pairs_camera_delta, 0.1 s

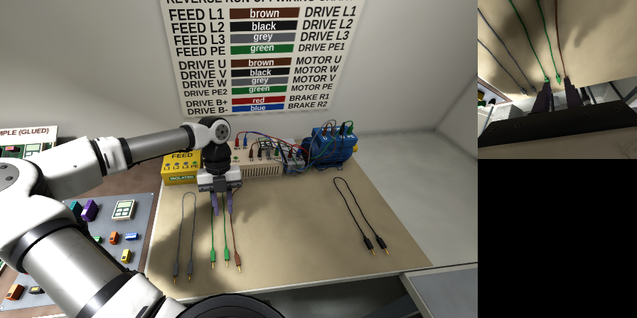R -43 140 590, 8 94 34, 99 -11 8, 26. Base. Head -6 43. Camera 608, 0 -73 -69

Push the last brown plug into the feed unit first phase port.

position x=+10 y=+28 z=-3 rotation rx=-8.5 ry=-1.9 rz=-3.1
